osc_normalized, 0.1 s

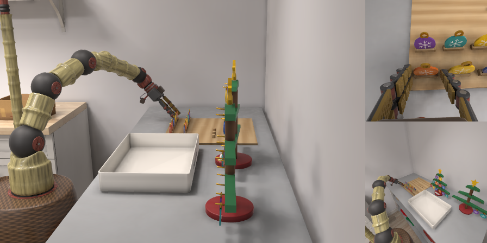R 678 522 879, 62 -18 -76, -28 -96 0, 56. Base. Camera 351 -1554 1410, 17 95 -26, 98 -18 -3

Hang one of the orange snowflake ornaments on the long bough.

[-0.002, 0.000, 0.000, 0.000, 0.000, 0.000, 0.33, 0.000, 0.000, 0.000]
